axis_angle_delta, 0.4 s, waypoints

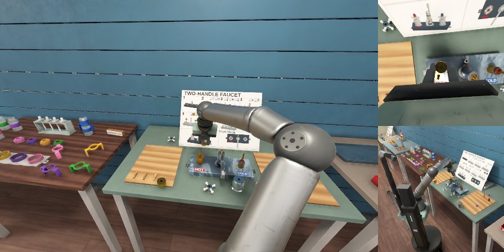R 457 -363 143, 25 -24 -94, -71 -70 0, 28. Base. Camera 4 94 595, 68 -54 -49, -62 -79 0

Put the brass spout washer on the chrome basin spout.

position: -8.1 -3.2 1.5; rotation: 0.29 0.93 -0.25 0.2; gripper: 2.2
base: 0.0 0.0 0.0
